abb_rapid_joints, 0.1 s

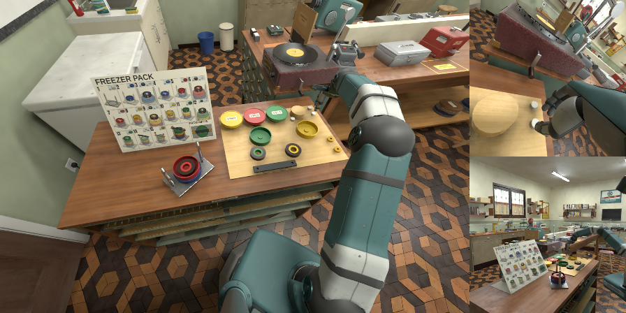R joints -13 48 60 35 7, 779 183 886, -1 8 -100, 99 12 0, 24, tips 15 27 125, 21 67 126, 4 66 125. Torso joints 481. Base. Head 30 56. Camera 2 208 1421, 49 28 -83, 49 -87 0
MoveAbsJ [-12.8,47.7,60.0,35.1,7.5], vmax, fine, tool0;
g_MoveTo 24.5;
Set_thumb [15.3,27.1,124.7];
Set_index [20.8,66.8,125.6];
Set_middle [3.7,66.4,125.3];
Set_torso [481.0];
Set_base [0.0,0.0,0.0];
Set_head [29.7,55.9];

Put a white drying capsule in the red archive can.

MoveAbsJ [-12.8,49.0,61.7,32.1,7.5], vmax, fine, tool0;
g_MoveTo 24.6;
Set_thumb [15.5,27.0,124.9];
Set_index [20.6,66.5,125.3];
